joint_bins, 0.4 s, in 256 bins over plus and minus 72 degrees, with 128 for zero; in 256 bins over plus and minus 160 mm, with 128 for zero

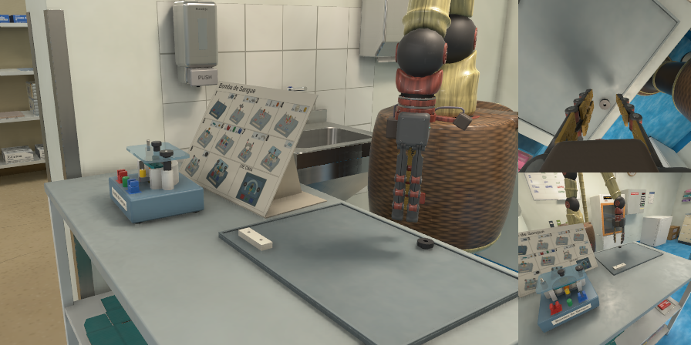R joints -11 9 41 102 -1 27 86, 486 90 89, 0 -1 -100, -96 -28 1, 48. Torso joints 313. Camera 1337 393 401, -76 -58 -28, -61 79 0

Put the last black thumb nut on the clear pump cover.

121 130 130 127 128 124 129 93 128
